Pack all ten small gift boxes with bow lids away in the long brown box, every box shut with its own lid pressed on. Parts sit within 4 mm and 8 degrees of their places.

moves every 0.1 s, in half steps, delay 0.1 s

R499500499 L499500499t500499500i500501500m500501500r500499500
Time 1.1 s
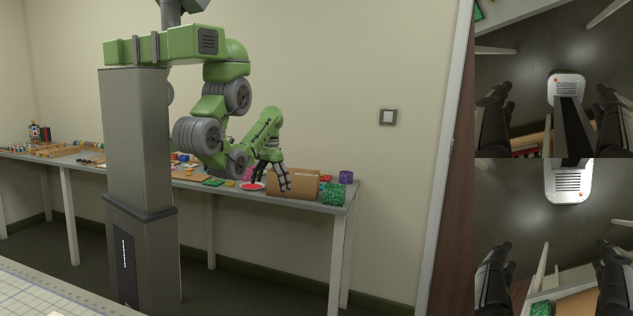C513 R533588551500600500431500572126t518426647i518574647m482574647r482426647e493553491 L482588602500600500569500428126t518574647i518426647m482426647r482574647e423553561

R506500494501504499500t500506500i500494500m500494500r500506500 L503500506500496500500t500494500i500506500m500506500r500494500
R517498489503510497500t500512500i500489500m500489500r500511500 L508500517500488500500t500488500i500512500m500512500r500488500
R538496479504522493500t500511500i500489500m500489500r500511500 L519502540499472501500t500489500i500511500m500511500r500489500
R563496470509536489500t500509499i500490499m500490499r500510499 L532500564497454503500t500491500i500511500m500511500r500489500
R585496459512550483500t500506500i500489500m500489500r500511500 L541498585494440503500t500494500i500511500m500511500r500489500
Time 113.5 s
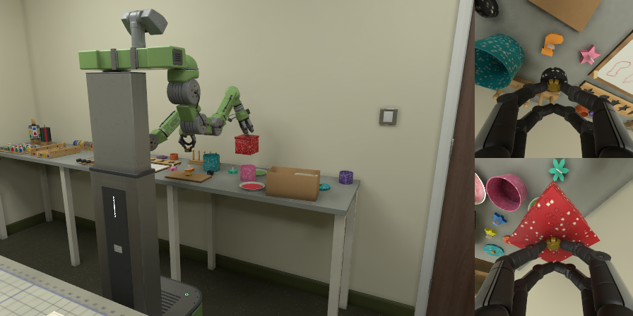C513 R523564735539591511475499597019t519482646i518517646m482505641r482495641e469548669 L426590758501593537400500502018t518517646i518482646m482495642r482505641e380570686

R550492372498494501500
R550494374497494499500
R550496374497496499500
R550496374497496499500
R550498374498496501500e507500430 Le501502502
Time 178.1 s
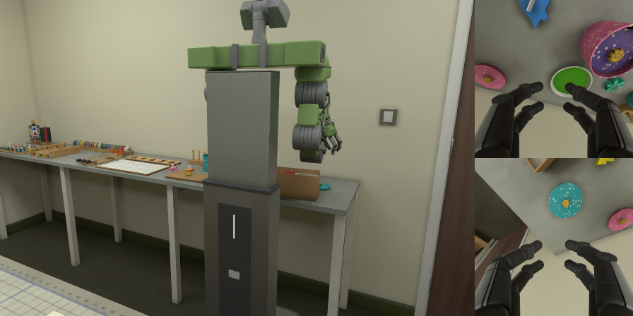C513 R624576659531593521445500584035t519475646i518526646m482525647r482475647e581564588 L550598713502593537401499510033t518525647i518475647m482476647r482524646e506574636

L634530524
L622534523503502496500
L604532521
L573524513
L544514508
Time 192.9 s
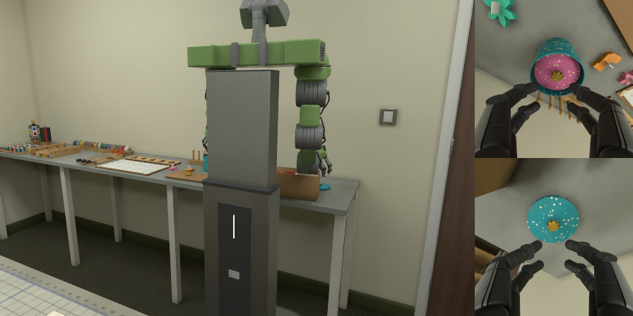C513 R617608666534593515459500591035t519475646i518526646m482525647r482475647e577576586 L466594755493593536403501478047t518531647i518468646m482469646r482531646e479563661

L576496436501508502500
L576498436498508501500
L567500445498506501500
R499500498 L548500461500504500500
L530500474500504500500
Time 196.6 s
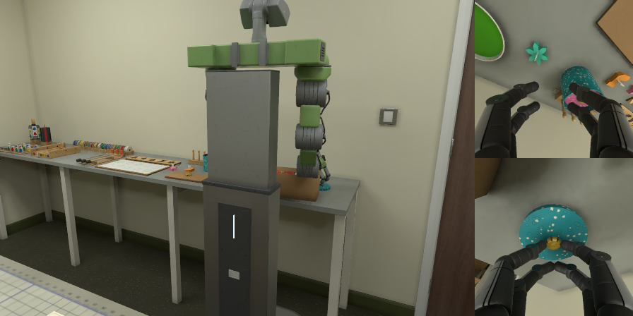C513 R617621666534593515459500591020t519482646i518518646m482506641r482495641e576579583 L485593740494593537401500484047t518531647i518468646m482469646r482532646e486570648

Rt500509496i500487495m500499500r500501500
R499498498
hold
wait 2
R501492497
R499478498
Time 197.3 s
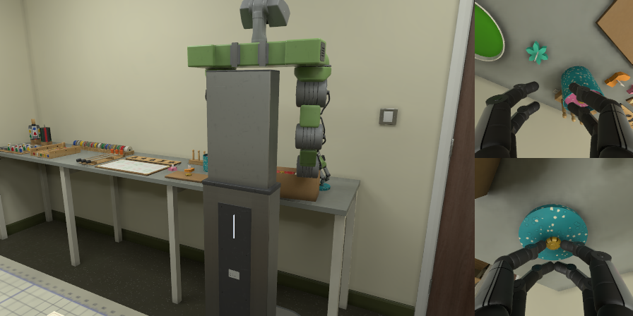C513 R617621666534593515459500591020t519481646i518518646m482507642r482493642e576579583 L485593740494593537401500484047t518531647i518468646m482469646r482532646e486570648

R495456509
R490428525
R478408546
R466400568t500511496i500485494m500496498r500504498
R457408590t500509496i500487495m500498499r500503499
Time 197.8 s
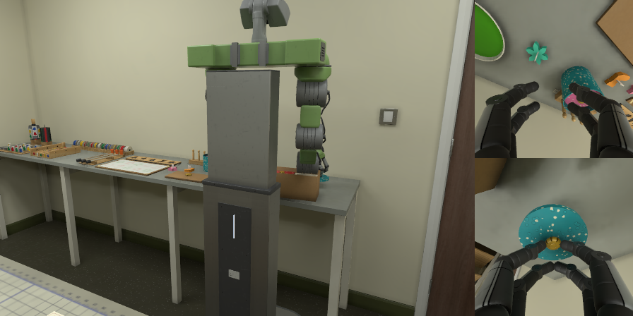C513 R614607671534593516459500591020t519481646i518518646m482507642r482493642e577575591 L485593740494593537401500484047t518531647i518468646m482469646r482532646e486570648

R451426604
R446448613
R443472617t500512495i500483493m500494497r500506497
R445488611t500515494i500479491m500490495r500510495
R453496599t500518493i500476489m500487494r500513494 L501498497
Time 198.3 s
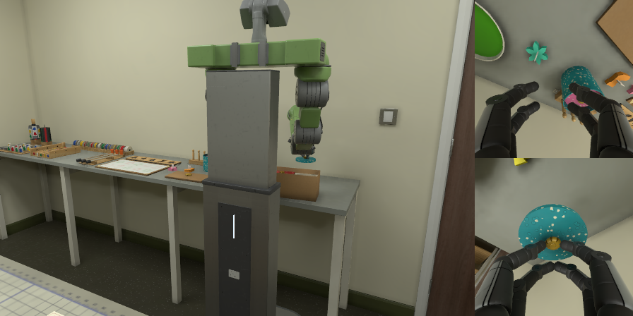C513 R601591699534593514460501592020t519481645i518518646m482507641r482494642e575559618 L485593740494593537401500484047t518531647i518468646m482469646r482532646e486570648

R463498576503500501500t500520491i500472486m500484491r500515491
R476500547t500522489i500469483m500482489r500518489
R487500524t500523489i500467482m500480488r500520488
Rt500525488i500465481m500478487r500522487
Rt500523490i500468484m500481490r500519490
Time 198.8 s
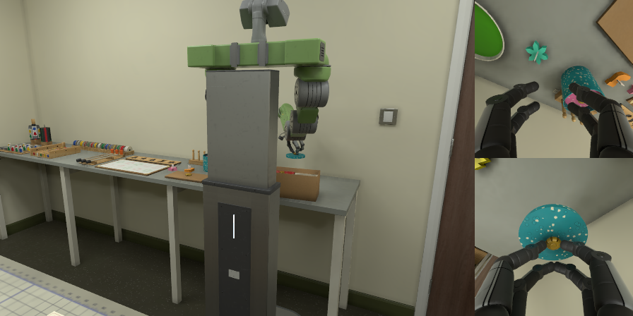C513 R593590717535593514460501592019t519482645i518517645m482505641r482495641e571547632 L485594740494593537401500484047t518531647i518468646m482469646r482532646e486570648

Rt500516494i500476490m500489496r500510496
Rt499511497i500484494m500496499r500504499
B500502500
B499506500
B498512500
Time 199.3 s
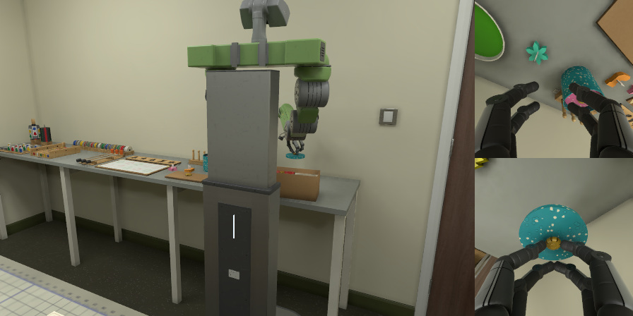C513 R592590718534593515460500592020t518482646i518518646m482506642r482494642e571547632 L485593740494593537401500484047t518531647i518468646m482469646r482532646e486570648

B496519500
B494526500
B492532500
B491537500
B491542500
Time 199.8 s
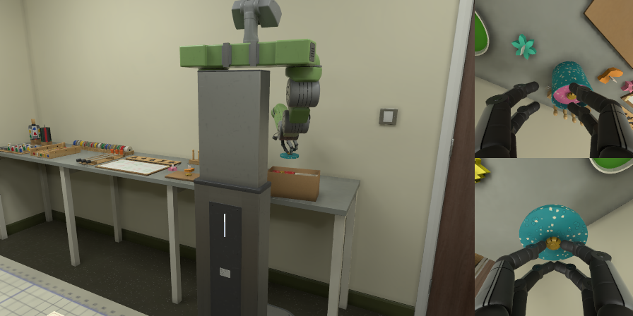C513 R582590720534593515460500592020t518482646i518518646m482506642r482494642e560548635 L475593743494593537401500484047t518531647i518468646m482469646r482532646e475570651

B490547500
B489552500
B487556500
B487558500
B486560500
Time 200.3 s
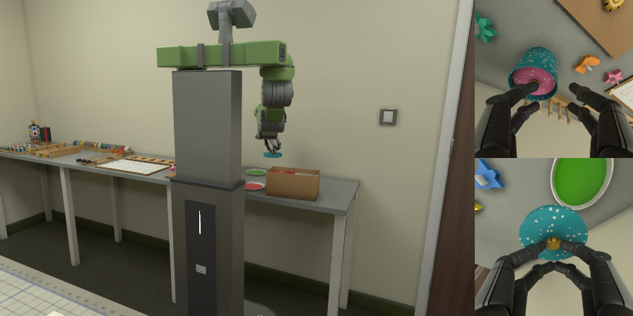C513 R557590727534593515460500592020t518482646i518518646m482506642r482494642e535547642 L450593750494593537401500484047t518531647i518468646m482469646r482532646e450570658

B486562500
B486564500
B486564500
B486563500
B486562500
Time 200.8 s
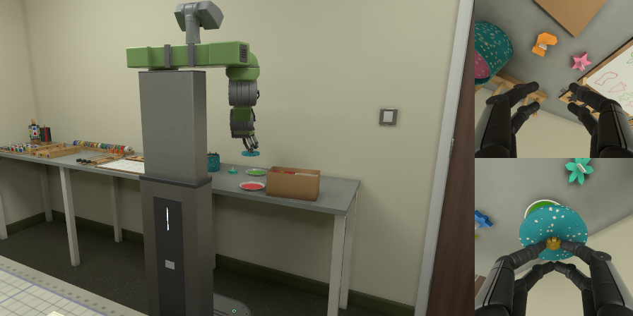C513 R521590737534593515460500592020t518482646i518518646m482506642r482494642e496547652 L414594760494593537401500484047t518531647i518468646m482469646r482532646e411570668

Ri499484495 B487561501
B487558501
Rt501512495i499484494 B488554500
Ri499483494 B488551500
Ri499483494 B489547500
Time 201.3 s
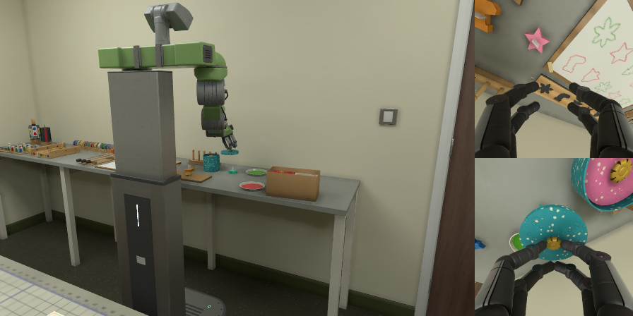C513 R490590745534593515460500592020t518482646i518518646m482506642r482494642e467548660 L383594768494593537401500484047t518531647i518468646m482469646r482532646e381570676

Ri499483494 B491542500
Ri499483494 B492536500
Ri499483494 B493530500
Ri499483494 B494524500
Ri499483493 B496519500
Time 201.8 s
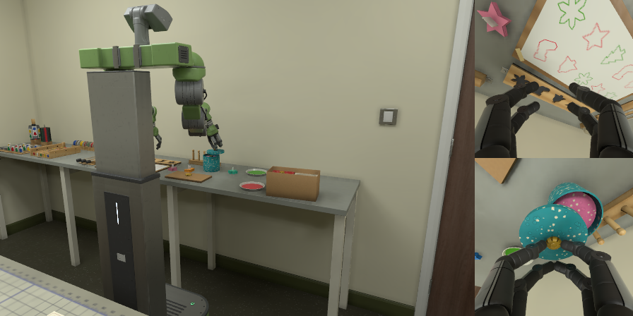C513 R472590750534593515460500592020t519482646i518518646m482506642r482494642e451548665 L365594773494593537401500484047t518531647i518468646m482469646r482532646e366570680

Ri499482493 B498512500
Ri499482493
Ri499483494
Ri499483494
Ri499483493
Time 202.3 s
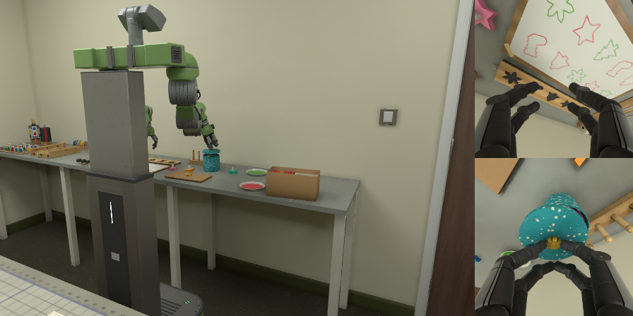C513 R467590752534593515460500592020t519482646i518518646m482506642r482494642e446548666 L359594774494593537401500484047t518531647i518468646m482469646r482532646e361570682

hold
hold
hold
hold
hold
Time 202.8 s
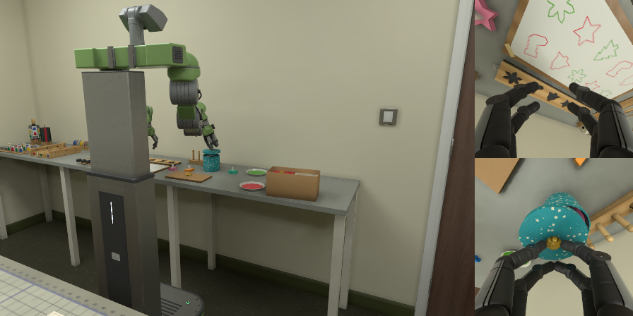C513 R467590752534593515460500592020t519482646i518518646m482506642r482494642e446547666 L359594774494593537401500484047t518531647i518468646m482469646r482532646e360570682

hold
R495504504502500499500
R489508514503500496500
R487510520504500494500
R488512517504500494500
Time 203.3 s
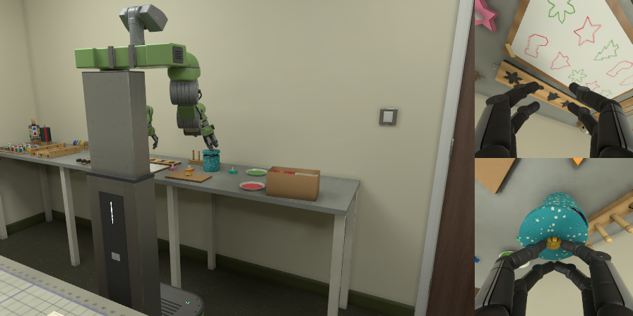C513 R466591754535592516460500592020t519482646i518518646m482506642r482494642e445547667 L360593774494593537401500484047t518531647i518468646m482469646r482532646e361570682

R493512508
R501508502
R508510498
R513512500
R513512500498500505500
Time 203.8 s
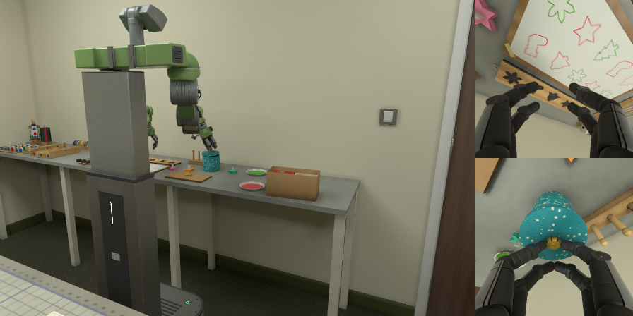C513 R466595757538591517460500592020t519482646i518518646m482506642r482494642e444545669 L360593774494593537401500484047t518531647i518468646m482469646r482532646e361570682

R509508500496500511500
R504508498
R498512496
R497520495
R497522495
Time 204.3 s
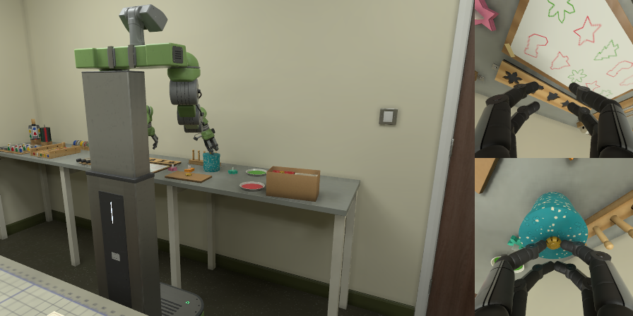C513 R467598757534593515460499592020t519482646i518518646m482506642r482494642e446544670 L360594774494593537401500484047t518531647i518468646m482469646r482532646e360570682

R499524494t500515495i500480492m500491496r500509496
Rt500517494i500476490m500488494r500512494
Rt500520492i500472487m500485492r500515492
Rt500522490i500468484m500482489r500518489
R502518495t500526488i500464480m500477486r500523486
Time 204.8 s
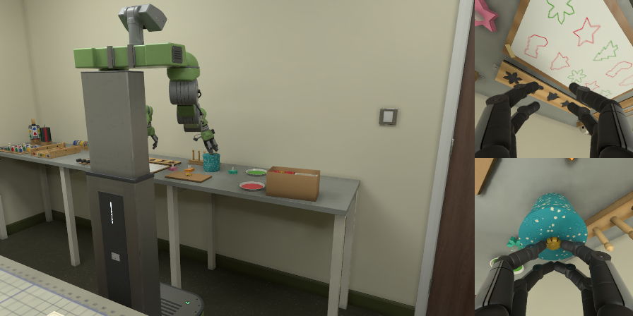C513 R466599757534593516460499592020t518482646i518518646m482506642r482495642e446543671 L360593774494593537401500484047t518531647i518468646m482469646r482532646e361570682

R502508495
R501492493t500526488i500464480r500523486
R506458490
R517420485t500523490i500466483m500480489r500520489
R536394469502502499500t500525488i500465481m500479487r500521487
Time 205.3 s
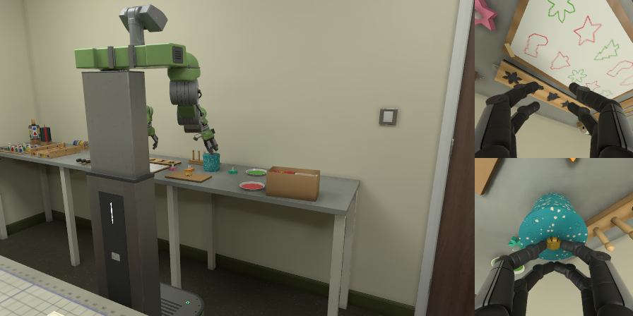C513 R467596757533593515460500592019t518482646i518517646m482505641r482495642e446544670 L360594775494593537401500484047t518531647i518468646m482469646r482532646e360570682

R555390453500504500500t500526487i500463479m500477486r500523486
R572394443500506500500
R585404437500506500500
R595422429497506499500
R601438424497508499500
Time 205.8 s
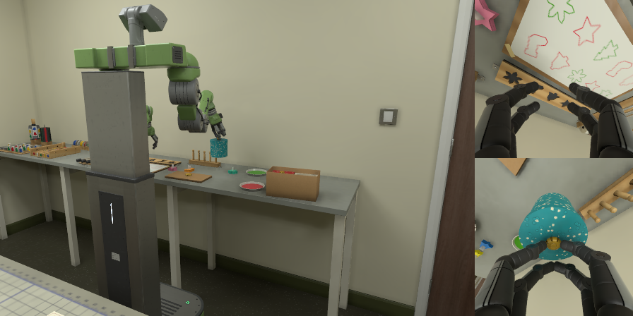C513 R481571746534593515463498593019t518483646i518517646m482505642r482495642e453543665 L360593774494593537401500484047t518531647i518468646m482469646r482532646e360570682

R606460420498508501500
R609478418500508500500
R610490415499508498500
R610496415497508499500
R608498416498508501500
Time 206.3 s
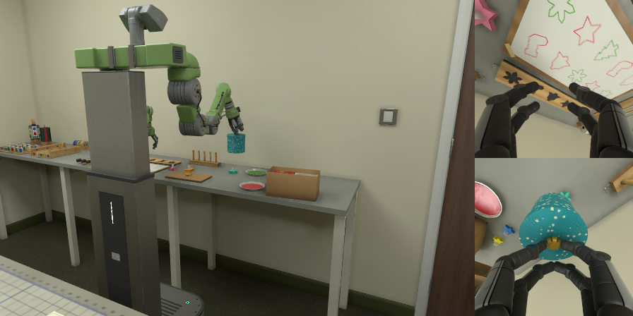C513 R509562726535593513468499595019t518483646i518517646m482505642r482495642e466545655 L360593774494593537401500484047t518531647i518468646m482469646r482532646e360570682

R609498418500508500500
R609496418499508498500
R607496419499508498500
R605498418500508500500
R605498418500508500500e551494468
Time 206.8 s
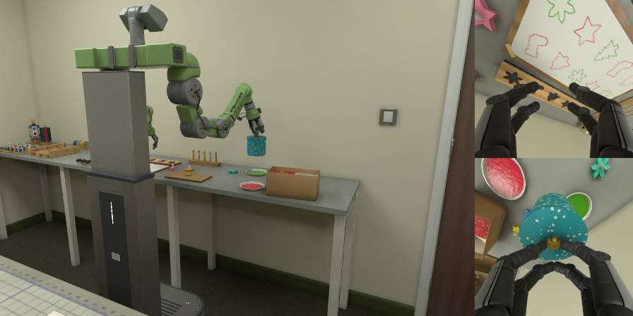C513 R537562705535593510475499597019t518483646i518517646m482505642r482495642e479547646 L360593774494593537401500484047t518531647i518468646m482469646r482532646e360570682

R605496418499506498500e552490470
R606496420499506498500e553488472
R606498420500508500500
R604496421500508500500
R592496429499506498500
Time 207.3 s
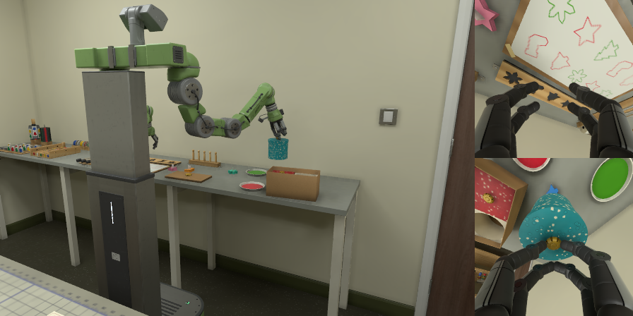C513 R566562684535593508481499598019t518483646i518517646m482505642r482495642e493545637 L360593774494593537401500484047t518531647i518468646m482469646r482532646e360570682

R575496439499506498500
R551496458
R530496474
R510496488
R500496496
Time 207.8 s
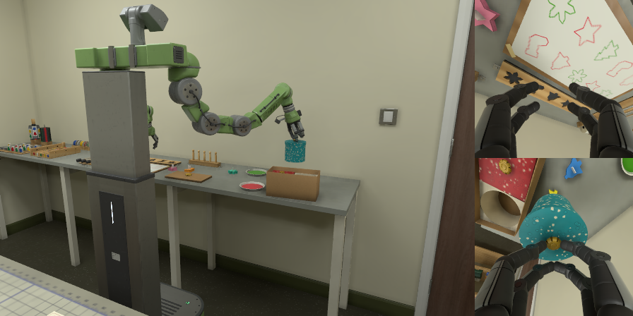C513 R584562670536593506485500599019t518483646i518517646m482505642r482495642e503541632 L360593774494593537401500484047t518531647i518468646m482469646r482532646e360570682

hold
hold
hold
hold
R496496500
